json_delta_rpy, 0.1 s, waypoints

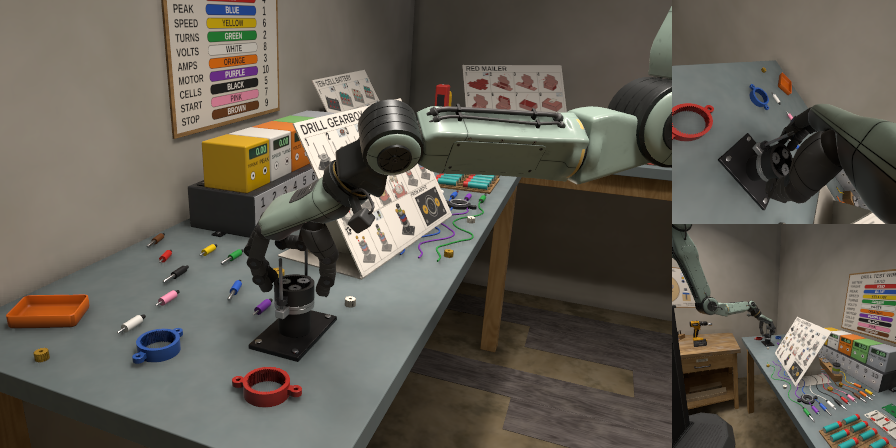R 433 462 88, 19 -17 -97, 78 63 5, 61, tips 19 16 149, 31 96 150, 8 96 150, -13 49 78. Base. Camera -204 864 443, 76 -56 -34, -59 -81 1

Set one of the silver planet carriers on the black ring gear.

{"arm": {"position": {"x": -0.1, "y": -0.3, "z": 23.4}, "rotation": {"roll": -0.1, "pitch": 0.1, "yaw": 0.0}, "thumb": {"thumb_x": 0.1, "thumb_y": 0.1, "thumb_z": 0.0}, "index": {"index_x": 0.0, "index_y": -0.6, "index_z": 0.0}, "middle": {"middle_x": 0.1, "middle_y": 0.4, "middle_z": 0.0}, "ring": {"ring_x": 0.0, "ring_y": 0.1, "ring_z": 1.2}}, "base": {"forward": -0.1, "left": 0.0, "turn_left": 0.0}}
